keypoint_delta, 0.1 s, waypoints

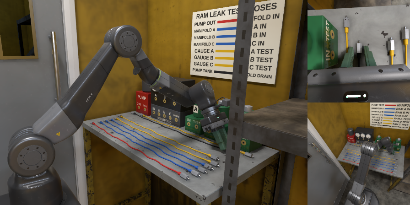R 269 351 793, 35 85 -40, -75 -1 -67, 25. Base. Camera 376, 0 23 97, 100 0 0

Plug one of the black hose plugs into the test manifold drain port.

R501506495503499503503500503 B501500500
